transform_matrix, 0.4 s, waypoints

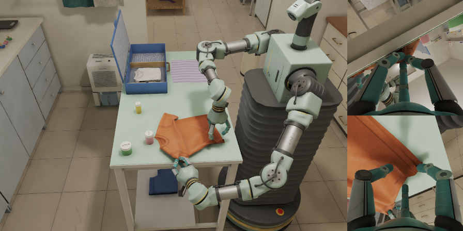R 373 125 894, 0 0 -100, -44 90 0, 59, tips 0 -38 147, 33 19 147, -33 19 147. L 558 277 868, 31 -93 -21, 95 33 -3, 2, tips 0 7 147, 11 -3 149, -4 -8 148. Base. Camera 601 1084 1855, -2 -75 -66, -100 3 -1
right matrix: -0.899 -0.439 -0.004 0.373 -0.439 0.899 0.001 0.125 0.003 0.002 -1.000 0.894; gripper: 0.059; thumb: 0.000 -0.038 0.147; index: 0.033 0.019 0.147; middle: -0.033 0.019 0.147
left matrix: -0.095 0.945 0.312 0.558 0.185 0.325 -0.927 0.277 -0.978 -0.030 -0.206 0.868; gripper: 0.002; thumb: 0.000 0.007 0.147; index: 0.011 -0.003 0.149; middle: -0.004 -0.008 0.148
base: 0.000 0.000 0.000

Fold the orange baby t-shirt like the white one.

right matrix: -0.899 -0.439 -0.003 0.372 -0.439 0.899 -0.002 0.126 0.003 -0.001 -1.000 0.895; thumb: 0.000 -0.038 0.146
left matrix: -0.103 0.942 0.319 0.550 0.187 0.333 -0.924 0.299 -0.977 -0.036 -0.210 0.869; gripper: 0.050; thumb: 0.000 -0.024 0.124; index: -0.030 0.017 0.109; middle: 0.033 0.018 0.108
